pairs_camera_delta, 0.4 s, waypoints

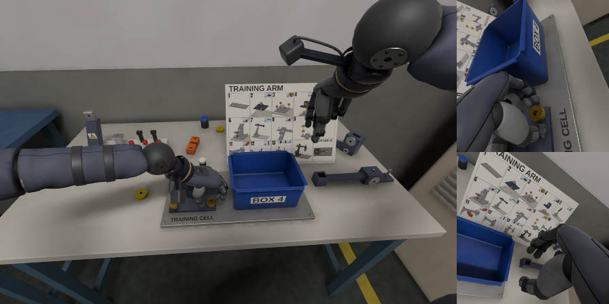R 186 -50 415, 0 76 65, 21 -63 75, 38, tips 15 20 124, 23 73 125, 6 73 125, -10 40 66, -21 39 59. L -52 145 570, 1 76 64, -92 26 -30, 36, tips 15 -21 125, 24 -72 126, 7 -72 126, -10 -40 63, -21 -39 56. Base. Head -13 40. Camera 521, 0 -76 -64

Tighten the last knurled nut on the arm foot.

R: position x=+0 y=+0 z=+0 grip=+1 thumb thumb_x=+0 thumb_y=-1 thumb_z=+0 index index_x=+0 index_y=+0 index_z=+0 middle middle_x=+0 middle_y=+0 middle_z=+0 ring ring_x=+0 ring_y=-1 ring_z=+0 little little_x=-1 little_y=+0 little_z=-1 | L: position x=+0 y=+0 z=-2 rotation rx=-0.2 ry=-17.7 rz=-14.4 grip=-1 thumb thumb_x=+0 thumb_y=+0 thumb_z=+0 index index_x=+0 index_y=+0 index_z=+0 middle middle_x=+0 middle_y=+0 middle_z=+0 ring ring_x=+0 ring_y=+0 ring_z=+3 little little_x=+1 little_y=+0 little_z=+3 | base forward=+0 left=+0 turn_left=+0.0
